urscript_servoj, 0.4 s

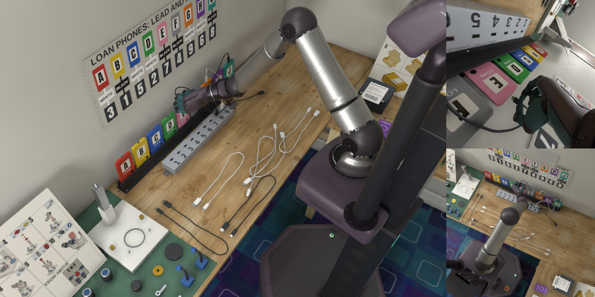R joints 5 51 8 97 -59 -46 -72, 696 141 175, 97 13 -20, -18 94 -28, 1, tips 18 35 106, 18 57 108, 6 45 62, -10 43 56, -22 42 51. Torso joints 685. Base. Camera -175 811 1168, 45 -47 -76, -72 -69 0
servoj([0.0846, 0.8965, 0.1468, 1.7001, -1.0369, -0.8062, -1.2619])
rq_move(252)
set_thumb([0.018, 0.035, 0.106])
set_index([0.018, 0.057, 0.108])
set_middle([0.006, 0.045, 0.062])
set_ring([-0.010, 0.043, 0.056])
set_little([-0.022, 0.042, 0.051])
set_torso([0.685])
set_base([0.000, 0.000, 0.0000])

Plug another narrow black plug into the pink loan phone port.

servoj([0.0829, 0.9151, 0.1443, 1.6958, -1.0271, -0.8145, -1.2774])
rq_move(254)
set_thumb([0.020, 0.053, 0.096])
set_index([0.023, 0.039, 0.097])
set_little([-0.021, 0.041, 0.051])
